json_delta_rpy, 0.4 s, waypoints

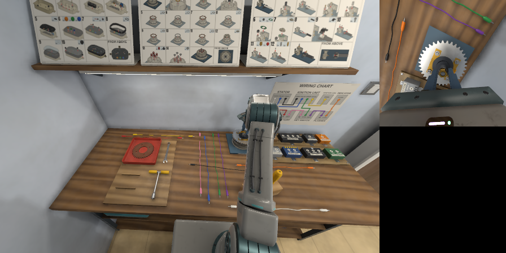R 691 -194 136, 0 -1 -100, 87 49 0, 27. Base. Head 2 41. Camera 8 153 761, 75 3 -66, 4 -100 0

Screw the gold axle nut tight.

{"arm": {"position": {"x": 0.6, "y": 0.0, "z": -0.1}, "rotation": {"roll": 0.4, "pitch": 0.2, "yaw": 51.3}}}
